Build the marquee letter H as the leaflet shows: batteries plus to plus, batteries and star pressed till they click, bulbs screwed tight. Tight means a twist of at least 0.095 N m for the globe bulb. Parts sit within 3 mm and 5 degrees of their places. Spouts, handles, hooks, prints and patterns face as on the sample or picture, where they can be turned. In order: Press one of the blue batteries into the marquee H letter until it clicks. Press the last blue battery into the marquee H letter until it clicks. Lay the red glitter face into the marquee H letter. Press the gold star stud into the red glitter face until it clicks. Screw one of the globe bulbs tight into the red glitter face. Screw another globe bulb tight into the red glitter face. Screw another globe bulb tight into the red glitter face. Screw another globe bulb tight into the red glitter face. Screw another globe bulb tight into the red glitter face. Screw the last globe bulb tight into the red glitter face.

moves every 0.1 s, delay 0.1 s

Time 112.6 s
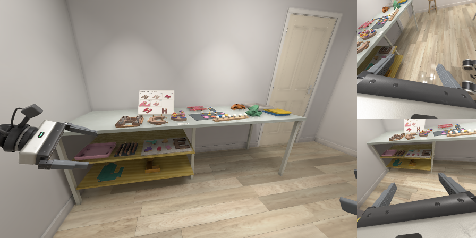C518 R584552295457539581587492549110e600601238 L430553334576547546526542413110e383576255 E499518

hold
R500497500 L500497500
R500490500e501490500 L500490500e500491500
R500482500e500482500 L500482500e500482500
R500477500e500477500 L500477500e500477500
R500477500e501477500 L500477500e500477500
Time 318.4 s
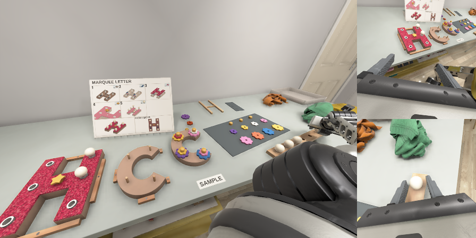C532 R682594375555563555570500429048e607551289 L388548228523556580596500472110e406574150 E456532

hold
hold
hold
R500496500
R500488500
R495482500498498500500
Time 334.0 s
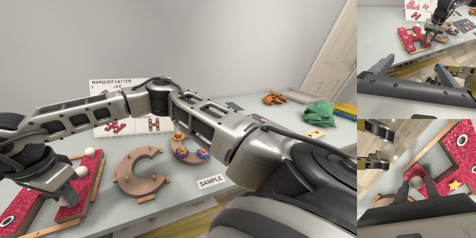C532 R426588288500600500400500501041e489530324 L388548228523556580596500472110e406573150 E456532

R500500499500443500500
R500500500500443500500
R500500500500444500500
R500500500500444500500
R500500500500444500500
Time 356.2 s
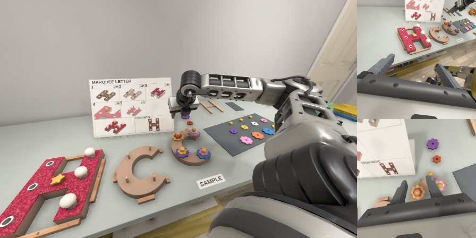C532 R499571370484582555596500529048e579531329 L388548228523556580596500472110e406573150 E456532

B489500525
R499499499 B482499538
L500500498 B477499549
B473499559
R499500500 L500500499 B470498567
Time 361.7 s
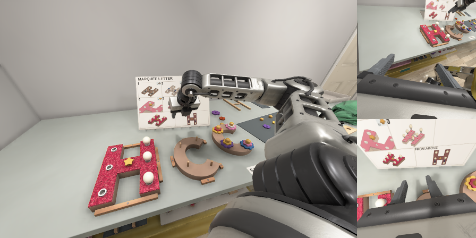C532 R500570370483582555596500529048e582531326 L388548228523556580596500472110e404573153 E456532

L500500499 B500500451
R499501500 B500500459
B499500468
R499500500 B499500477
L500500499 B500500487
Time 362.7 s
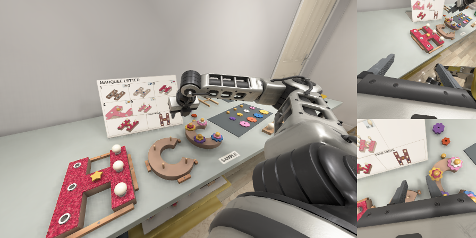C532 R499571370484582555596500529048e579531329 L388548228523556580596500472110e406574150 E456532

R511500501500502500500
R525499502501504500500
R540498503502507499500
R550498504502509499500
R556499504502510499500
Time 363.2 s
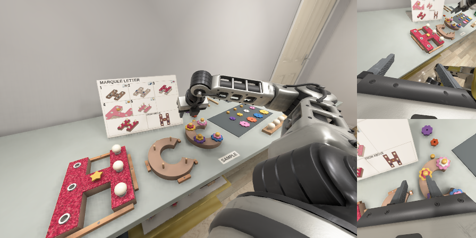C532 R514570371490581558598499520048e589537321 L388548228523556580596500472110e406574150 E456532

R557499504502510499500
R556500504502510499500e523524467
R556501504502510499500
R556503504502510499500
R556503504503510499500
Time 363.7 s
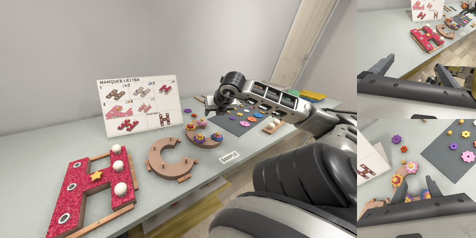C532 R545570373501579562600497502048e602549302 L388548228523556580596500472110e406573150 E456532

R556505504503510499500e512519465
R556506504503510499500e509517467
R556508504504509500500e507515466
R555508504504509499500e505512470
R555510504504509499500e503511473
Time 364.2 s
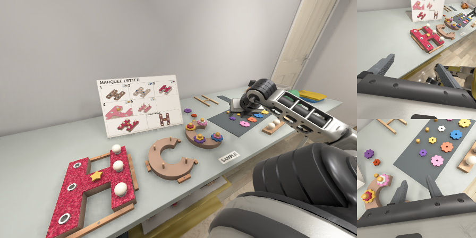C532 R575573375513574565599497484048e607558284 L388548228523556580596500472110e406574150 E456532

R554511504504509500500e502510474
R555512503504509500500e500509478
R554513504504510500500e499508483
R553514504504509499500e499508485
R551513503504508499500e498508488
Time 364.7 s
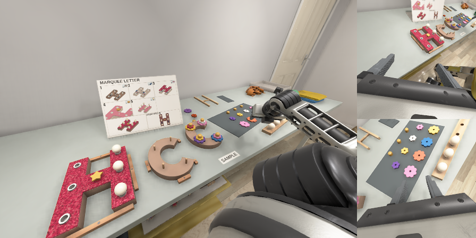C532 R601579377523570567595498469048e607562275 L388549228523556580596500472110e406574150 E456532

R543512502504507500500
R534510502504506500500
R525507502503504500500
R518505501501503500500
R511503501501502500500
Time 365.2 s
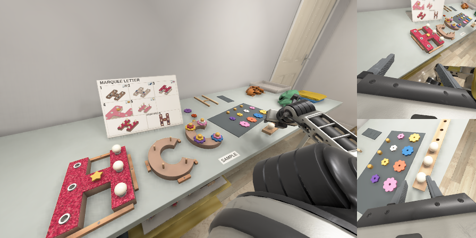C532 R621585378531566568591500459048e606565270 L388549228523556580596500472110e406574150 E456532

R507501501
R504501500
R502500500500501499500
hold
R499500500500500500500
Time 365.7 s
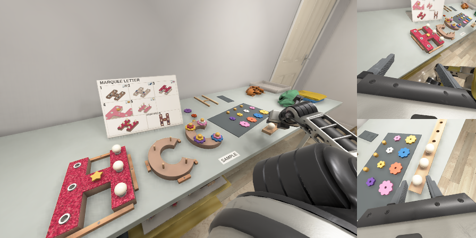C532 R623585379533565568590500457048e606565270 L388549228523556580596500472110e406574150 E456532

hold
R500500500
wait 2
R501507503
R502515506
R504518508
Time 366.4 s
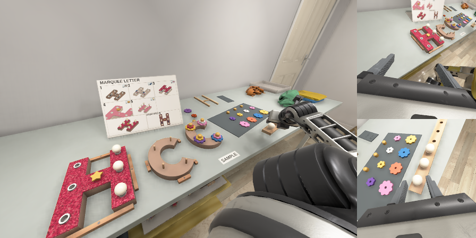C532 R623588379532566568591500458048e606565271 L388549228523556580596500472110e406574150 E456532

R504515509e497506507
R503511507
R502508505
R501504503
R501502501
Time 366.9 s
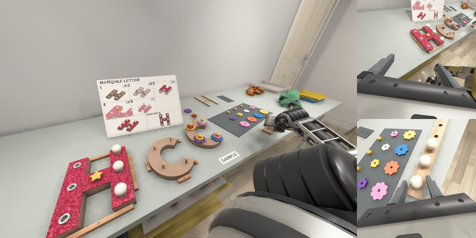C532 R625594383532566568591500458048e605567274 L388549228523556580596500472110e406574150 E456532

R500501500
hold
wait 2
R500500500500500500481
hold
hold
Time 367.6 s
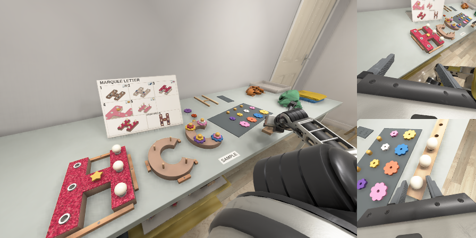C532 R625594383532566568591500458031e605567274 L388549228523556580596500472110e406574150 E456532

hold
R500496500
R500488500
R493481499499499500500
R482478497498496500500
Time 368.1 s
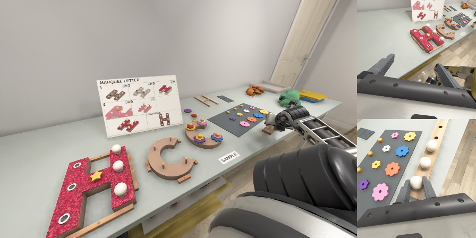C532 R624590383532566568591500458031e606565274 L388549228523556580596500472110e406574150 E456532

R468480495497492500500e503493499
R456483493496489500500e502495500
R448486492495488500500e502495502
R446488491495488500500e502494504
R446489490495488500500e502493506
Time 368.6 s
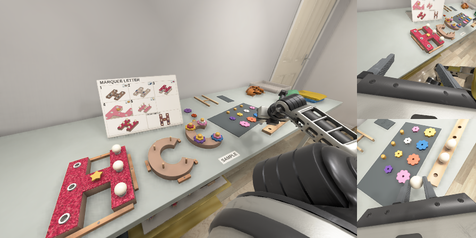C532 R601581379519571568597497476031e607562274 L388548228523556580596500472110e406573150 E456532

R446490489495488500500e501493508
R446490488496488501500e500494510
R446490486496488501500e500495511
R447491485496488501500e500496513
R447492486497488501500e499493517
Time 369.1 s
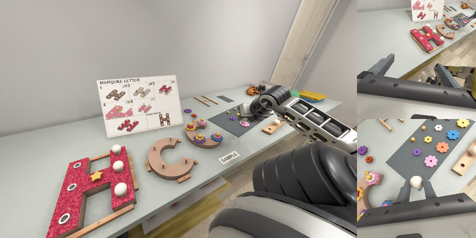C532 R575576373506576565600496496031e607559278 L388549228523556580596500472110e406574150 E456532

R447492487497489500500e498492522
R446492487497489500500e496489527
R445493489497488501500e494489530
R446494491498488501500e492488532
R446494493498488501500e488485536
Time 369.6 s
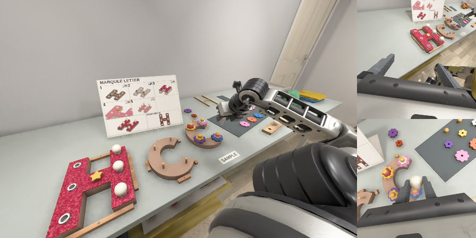C532 R543572366491579561598497519031e605553294 L388548228523556580596500472110e406573150 E456532

R444495494498488501500
R444495494499488502500
R445496492499487502500
R446496489499487501500
R447497486499488501500
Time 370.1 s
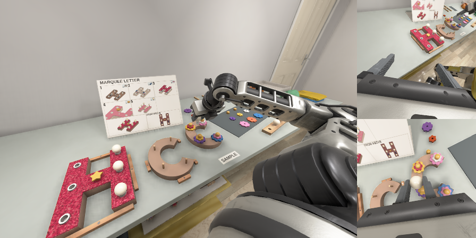C532 R514570361476580555591500541031e595542314 L388549228523556580596500472110e406574150 E456532

R447498484500488502500
R448499481500488502500
R448499478500488502500
R448500477500488502500
R449500478501488502500e462478522
